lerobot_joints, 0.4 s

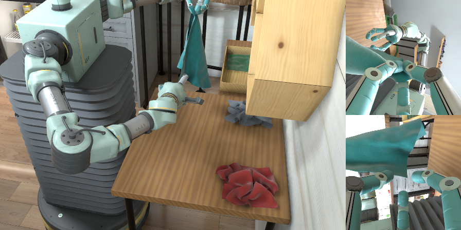R joints 75 55 -86 115 -41 36 -55, 438 -49 200, 1 97 -24, -50 -20 -84, 33, tips 0 -26 146, 20 12 146, -21 12 146. L joints 91 42 -52 93 -79 94 -31, 470 85 425, -7 -86 -50, 46 -47 75, 0, tips 0 5 148, 5 -4 148, -9 -5 150. Torso joints 261. Base. Camera 621 -1022 846, -16 77 -62, 98 21 0
{"right_j1.pos": 74.6, "right_j2.pos": 55.5, "right_j3.pos": -86.2, "right_j4.pos": 114.6, "right_j5.pos": -40.6, "right_j6.pos": 35.9, "right_j7.pos": -55.0, "right_grip.pos": 23, "right_thumb_x.pos": 0.0, "right_thumb_y.pos": -25.7, "right_thumb_z.pos": 145.9, "right_index_x.pos": 20.4, "right_index_y.pos": 11.6, "right_index_z.pos": 145.7, "right_middle_x.pos": -21.4, "right_middle_y.pos": 12.2, "right_middle_z.pos": 145.7, "left_j1.pos": 91.1, "left_j2.pos": 42.0, "left_j3.pos": -51.8, "left_j4.pos": 93.5, "left_j5.pos": -78.9, "left_j6.pos": 94.1, "left_j7.pos": -30.6, "left_grip.pos": 0, "left_thumb_x.pos": 0.0, "left_thumb_y.pos": 4.9, "left_thumb_z.pos": 147.8, "left_index_x.pos": 4.9, "left_index_y.pos": -4.2, "left_index_z.pos": 147.6, "left_middle_x.pos": -8.8, "left_middle_y.pos": -5.2, "left_middle_z.pos": 149.7, "t1.pos": 261.3, "forward.pos": 0.0, "left.pos": 0.0, "turn_left.pos": 0.0}

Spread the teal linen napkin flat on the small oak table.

{"right_j1.pos": 73.6, "right_j2.pos": 52.9, "right_j3.pos": -86.8, "right_j4.pos": 116.7, "right_j5.pos": -40.1, "right_j6.pos": 29.1, "right_j7.pos": -51.5, "right_grip.pos": 24, "right_thumb_x.pos": 0.0, "right_thumb_y.pos": -25.2, "right_thumb_z.pos": 146.0, "right_index_x.pos": 22.1, "right_index_y.pos": 13.4, "right_index_z.pos": 146.4, "right_middle_x.pos": -22.3, "right_middle_y.pos": 12.9, "right_middle_z.pos": 146.5, "left_j1.pos": 91.1, "left_j2.pos": 42.0, "left_j3.pos": -51.8, "left_j4.pos": 93.5, "left_j5.pos": -78.9, "left_j6.pos": 94.1, "left_j7.pos": -30.6, "left_grip.pos": 9, "left_thumb_x.pos": 0.0, "left_thumb_y.pos": -11.0, "left_thumb_z.pos": 138.9, "left_index_x.pos": -14.1, "left_index_y.pos": 7.7, "left_index_z.pos": 134.1, "left_middle_x.pos": 14.3, "left_middle_y.pos": 8.3, "left_middle_z.pos": 134.0, "t1.pos": 261.3, "forward.pos": 0.0, "left.pos": 0.0, "turn_left.pos": 0.0}
